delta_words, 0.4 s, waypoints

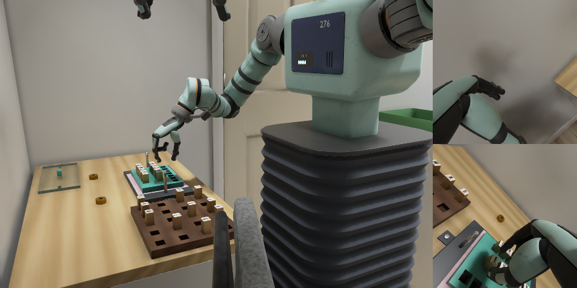R -142 273 896, 0 100 0, -93 0 -37, 16, tips 12 19 104, 13 60 105, 5 37 62. L -36 -51 426, 0 100 0, 92 0 40, 81, tips 13 10 103, 18 -89 104, 3 -90 105. Base. Camera 350, 0 25 97, 100 1 0

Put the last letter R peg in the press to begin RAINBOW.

R right 80 near 120 tipaway 0t500500500i500500500m500499500 L right 0 B500500500
